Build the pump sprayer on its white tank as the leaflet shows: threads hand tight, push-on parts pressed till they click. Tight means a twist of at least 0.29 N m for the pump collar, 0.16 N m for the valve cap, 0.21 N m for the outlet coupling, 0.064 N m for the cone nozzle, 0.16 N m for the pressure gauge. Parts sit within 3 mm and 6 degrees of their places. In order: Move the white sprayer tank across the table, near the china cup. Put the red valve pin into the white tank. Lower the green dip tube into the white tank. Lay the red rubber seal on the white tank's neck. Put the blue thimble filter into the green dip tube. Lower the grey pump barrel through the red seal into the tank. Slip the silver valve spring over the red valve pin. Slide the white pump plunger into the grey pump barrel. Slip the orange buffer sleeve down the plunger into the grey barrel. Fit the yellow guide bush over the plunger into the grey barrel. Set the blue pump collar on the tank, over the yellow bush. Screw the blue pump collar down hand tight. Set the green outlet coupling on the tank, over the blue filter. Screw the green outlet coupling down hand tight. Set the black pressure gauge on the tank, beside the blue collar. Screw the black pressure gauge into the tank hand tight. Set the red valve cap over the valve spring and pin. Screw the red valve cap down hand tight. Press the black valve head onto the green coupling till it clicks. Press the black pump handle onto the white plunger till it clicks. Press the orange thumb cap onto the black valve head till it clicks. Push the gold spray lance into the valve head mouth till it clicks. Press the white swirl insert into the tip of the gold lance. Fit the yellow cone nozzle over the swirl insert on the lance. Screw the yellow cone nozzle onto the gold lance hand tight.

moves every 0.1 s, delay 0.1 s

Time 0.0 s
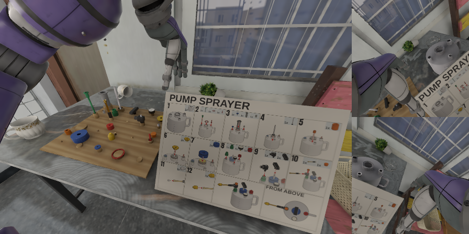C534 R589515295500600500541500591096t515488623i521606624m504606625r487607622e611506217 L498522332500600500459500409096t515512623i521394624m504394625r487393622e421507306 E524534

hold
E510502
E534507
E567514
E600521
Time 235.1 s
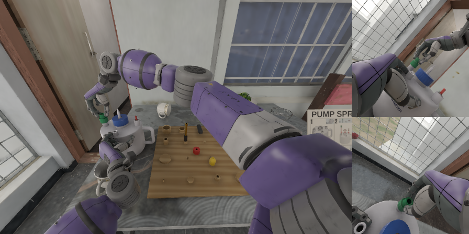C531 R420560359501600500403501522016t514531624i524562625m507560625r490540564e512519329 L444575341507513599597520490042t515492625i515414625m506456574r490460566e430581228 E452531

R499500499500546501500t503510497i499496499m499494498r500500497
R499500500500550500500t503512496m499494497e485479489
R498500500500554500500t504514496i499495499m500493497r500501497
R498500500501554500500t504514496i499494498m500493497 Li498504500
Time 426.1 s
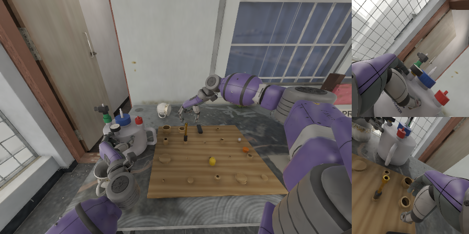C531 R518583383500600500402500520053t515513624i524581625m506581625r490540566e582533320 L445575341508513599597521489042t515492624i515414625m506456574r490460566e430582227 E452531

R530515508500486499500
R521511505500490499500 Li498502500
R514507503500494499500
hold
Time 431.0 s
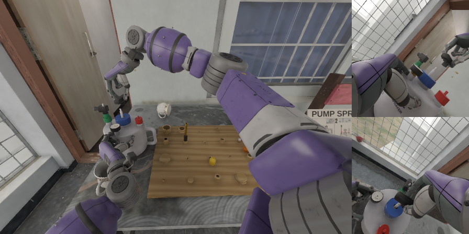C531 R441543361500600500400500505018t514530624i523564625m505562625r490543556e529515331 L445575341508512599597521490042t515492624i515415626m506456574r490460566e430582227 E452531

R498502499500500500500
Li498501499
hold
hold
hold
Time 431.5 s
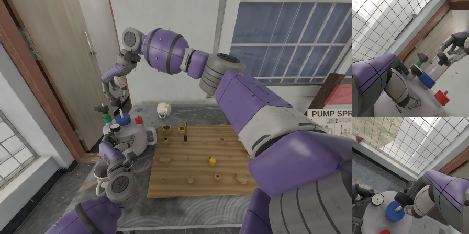C531 R440544360500600500400500505018t514530624i523563625m505562626r490543556e529515331 L445575341508512599597521490042t515492624i515414625m506456574r490460566e430582227 E452531

R499502501500499499500
R498503501499498498500
R498503501499497497500
R498504501499496497500
R499505501
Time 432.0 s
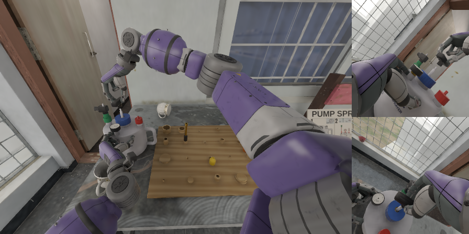C531 R440545361503600499400503501018t514530624i523563625m505562626r490543556e525515331 L445575341508513599597521490042t515492624i515414625m506456574r490460566e430582227 E452531

R499505501500498499500
R500505501
R499506500
R500507500m500483492 Li497502500
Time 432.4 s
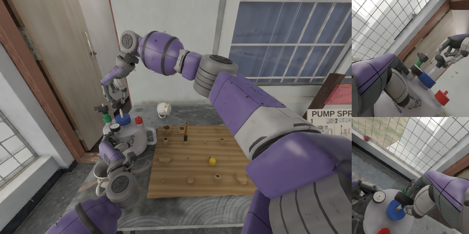C531 R440547361504600499400504498018t514530624i523563625m505562626r490543556e524516331 L445575341508513599597521490042t515492624i515414625m506456574r490460566e430582227 E452531

R500507500
hold
hold
Li498502500
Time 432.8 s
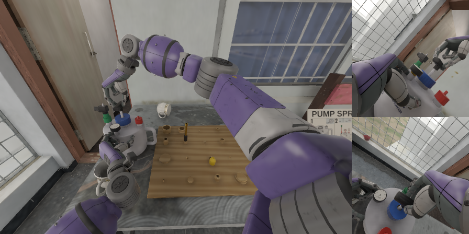C531 R440549361505600499400504499018t514530624i523563625m506562625r490543556e525517331 L445575341508512599597521490042t515492624i515414625m506456574r490460566e430582227 E452531

hold
R500501501t503532487i498484494m499481491
R500504501t503535485i498483493m499480490
R500506500t504535484i497482493
R500508500
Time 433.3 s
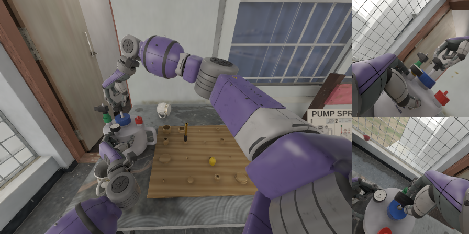C531 R440550361504600499400504499018t514530624i524563625m505562625r490543556e525517331 L445575341508512599597521490042t515492624i515415625m506456574r490460566e430582227 E452531

R500510501m500480490
R500513501
R500515501
Rt506537483i499483494m503482491
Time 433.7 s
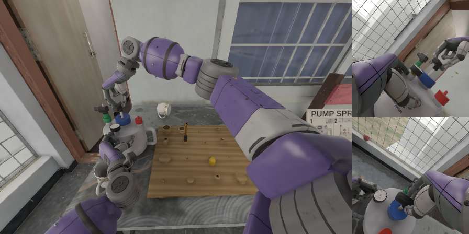C531 R439550361503600499400503498018t513529624i522562624m502561624r490543556e525518332 L445575341508513599597521490042t515492624i515414625m506456574r490460566e429582228 E452531

hold
hold
R500509502
R500505501
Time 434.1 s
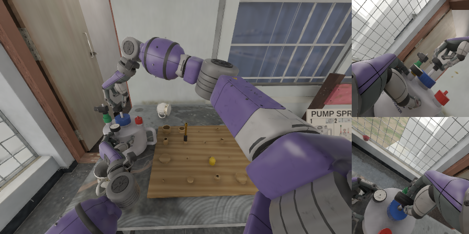C531 R439550361503600499400503499018t514529624i523562624m507561624r490543556e525518332 L445575341508512599597521490042t515492624i515414625m506456574r490460566e429582228 E452531

R500501501
R500497501
R500496500
R500496500
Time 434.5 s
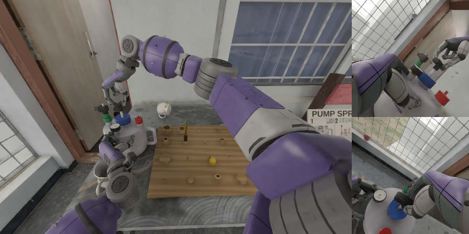C531 R440549361504600499400504499018t514529624i523562625m507561625r490543556e525517331 L445575341508512599597521490042t515492624i515415625m506456574r490460566e430582227 E452531

R500497501
hold
R500500500
hold
hold
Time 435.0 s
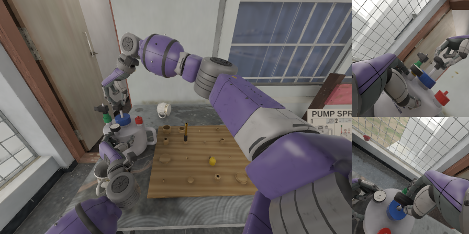C531 R440548361504600499400504498018t514529624i523562625m507561625r490543556e525517331 L445575341508512599597521490042t515492624i515415625m506456574r490460566e430582227 E452531

R500504500
R500506500e500499501
R500504501e501499500
Re500499500
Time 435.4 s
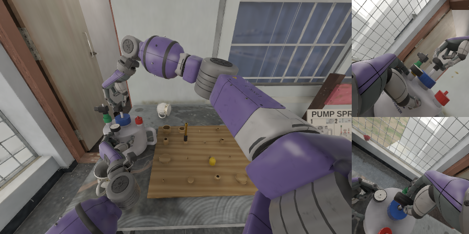C531 R440550361504600499400504499018t514529624i523562625m507561625r490543556e525517331 L445576341508512599597521490042t515492624i515415625m506456574r490460566e430582227 E452531

hold
hold
Rt504529489i498488496m499486494
Rt501510497i499496498m499495498
Rt500499500i500501500m500501500 Li498501499
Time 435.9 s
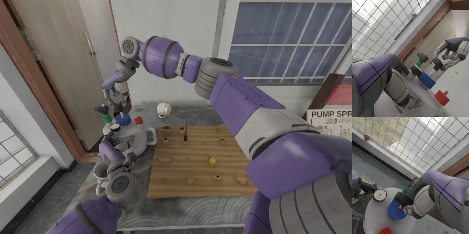C531 R440550361504600499400504499018t515529624i523562625m507561625r490543556e525517331 L445575341508512599597521490042t515492624i515415625m506456574r490460566e430582227 E452531

Ri500501500m500501500
R499501500t500499500i500502500m500502500 Li498501500
Rt500499500i500502500m500502500
Rt500495499i500506500m500507499r500499502
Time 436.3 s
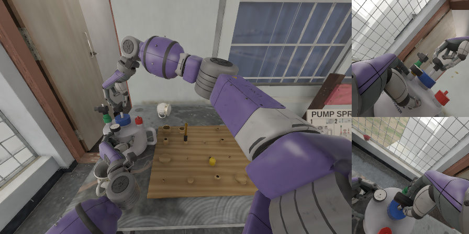C531 R439550361504600499400504499023t515526624i523565625m507564625r490543556e525517331 L445576341508512599597521490042t515492624i515414625m506456574r490460566e430582227 E452531

Rt500494500i500507501m500508500r500499505
Rt500496500i500505500r500497506
Rr500498506
R500497500t500496500i501505500m500505500r500499505
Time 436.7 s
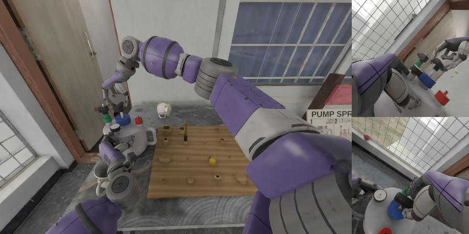C531 R439550361504600499400504499035t514521624i523571625m507571625r490542560e525517331 L445575341508512599597521490042t515492624i515415625m506456574r490460566e430582227 E452531

R501491501t501492500i501509500m500509500
R503485501500502500500r500500502
R506482501500504500500i500505500
R513483502500507500500
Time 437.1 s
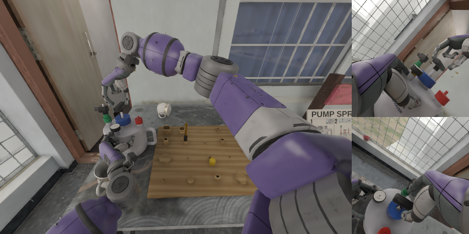C531 R440546361504600499400504500050t515515624i524579625m507580625r490540565e525516331 L445576341508512599597521490042t515492624i515415625m506456574r490460566e430582227 E452531

R521486504500511500500
R528494505500514500500
R532501505500516500500e538498500
R534508505500518500500
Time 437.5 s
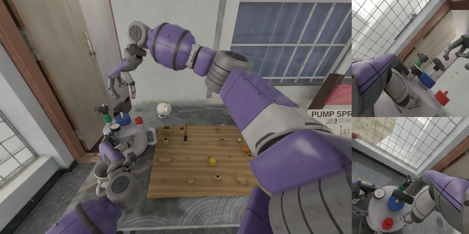C531 R449541362504600498401504516053t515513624i524581625m507581625r490540566e535514332 L445576341508512599597521490042t515492624i515415626m506456574r490460566e430582227 E452531

R536512504500519499500
R536514504500518499500
R535515504500518500500
R535515503500518500500
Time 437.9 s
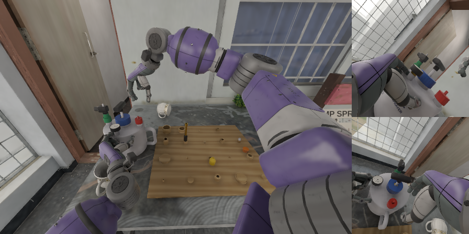C531 R465545364504600498409504542053t515513624i524581625m507581625r490540566e552516331 L445575341508512599597521490042t515492624i515415626m506456574r490460566e430582227 E452531

R534515502500518499500
R535515502500518499500
R535515501501518500500
R535514501501518500500 Li497501499
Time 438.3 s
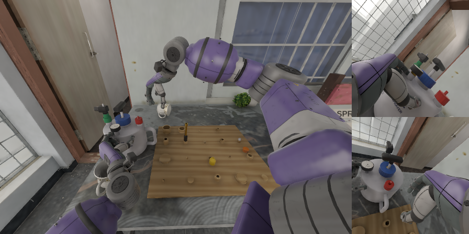C531 R482552365503600497427504568053t515513624i524581625m507581625r490540566e570523326 L445575341508512599597521490042t515492624i515415626m506456574r490460566e430582227 E452531

R534514501500518499500
R535515500500519499500
R535515499500519500500
R535515499500518500500
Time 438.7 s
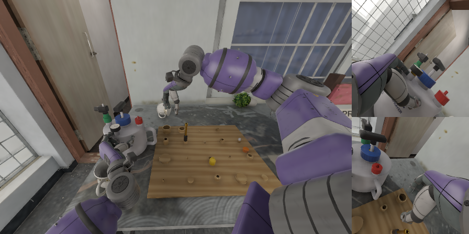C531 R498559365502600498450503586053t515513624i524581625m507581625r490540566e580529321 L445575341508512599597521490042t515492624i515414625m506456574r490460566e430582227 E452531

R535515498500518499500
R535515498500518499500
R534514498500518499500 Li498501500
R535515497500518499500
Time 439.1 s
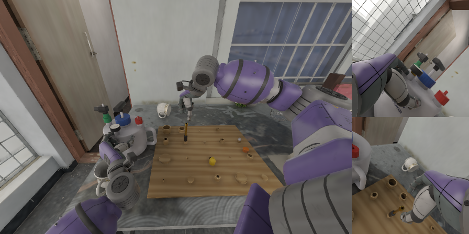C531 R511564364501600498472502596053t515513624i524581625m507581625r490540566e587532316 L445575341508512599597521489042t515492624i515414625m506456574r490460566e430582227 E452531

R535515496500518500500
R535515496500519500500
R534515495500519499500 Li498502500
R534515495500518499500
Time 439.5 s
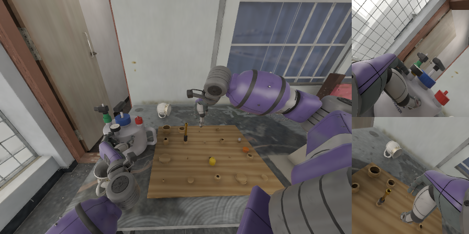C531 R529572362500600498504502600053t515513624i524581625m507581625r490540566e596537306 L445575341508513599597521490042t515492624i515414625m506456574r490460566e430582227 E452531

R534515495501518500500e514510481
R535515494501519500500e513510481
R534514494500518499500e511507483 Li498501500
R535515493500518499500e512506481
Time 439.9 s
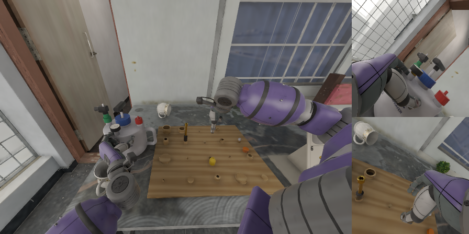C531 R542577360500600499528501596053t515513624i524581625m507581625r490540566e601540300 L445576341508513599597521490042t515492624i515415625m506456574r490460566e430582227 E452531

R534515493500518500500e510505482
R534515492500519500500e510504482
R535515492500519499500e509505482
R534514491500518499500e507506483
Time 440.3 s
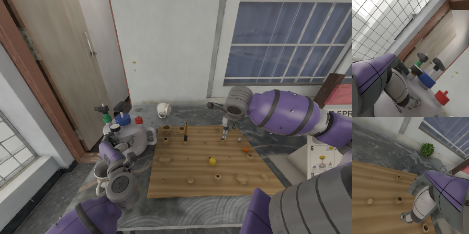C531 R560584356500600499557501582053t515513624i524581625m507581625r490540566e607543290 L445575341508512599597521490042t515492624i515414625m506456574r490460566e430581227 E452531

R534515491500518500500e507506482
R533515491500517500500
R530513491501516499500
R524510492500513499500 Li497502500
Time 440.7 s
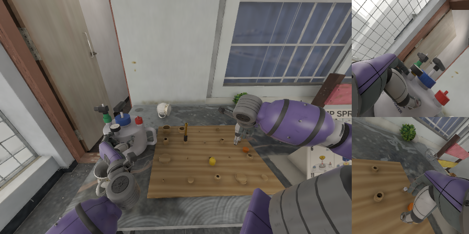C531 R573590352499600499575501566053t515513624i524581625m507581625r490540566e609545283 L445575341508513599597521490042t515492624i515414625m506456574r490460566e430582227 E452531

R517507495500510500500
R511505497500506500500
hold
hold
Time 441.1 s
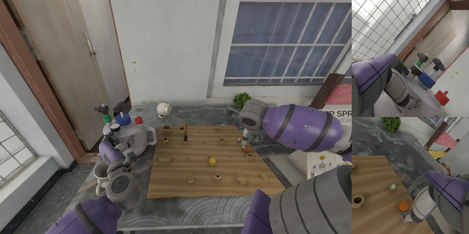C531 R581594350500600500584500554053t515513624i524581625m507581625r490540566e610545279 L445575341508512599597521490042t515492624i515415626m506456574r490460566e430582227 E452531

R500500500
hold
R500503501500501500500t500505500i500495500m499495500
R499508501
R499511501500500500500t500505500i500495500m500495500
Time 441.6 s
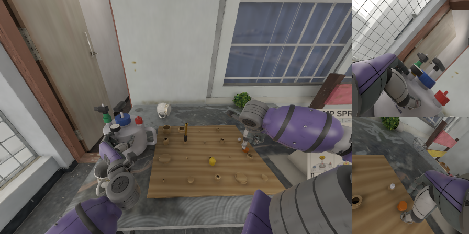C531 R581595350500600500585500553046t515516624i524577625m506577625r490540566e610545280 L445575341508512599597521490042t515492624i515415626m506456574r490460566e430582227 E452531

R499511501t500504500i500496500m500495500e499505500
R499510501i500495500m500495500 Li498501499
R499510500t499503500i500496500m500495500
R500508500t499503500i500496500m500495500
